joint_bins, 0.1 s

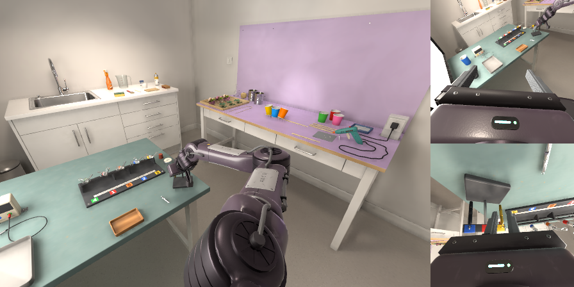R joints 115 110 -123 80 -38 -14 100, 388 -772 80, 49 -45 -75, 71 70 4, 20. L joints 55 57 -24 124 -62 14 -113, 471 64 380, 34 -86 -39, -92 -22 -32, 110. Torso joints 653. Camera 71 -92 632, 16 -87 -47, -98 -18 0

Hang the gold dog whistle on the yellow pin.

125 139 140 143 120 122 128 79 128 128 128 128 128 128 128 255 128
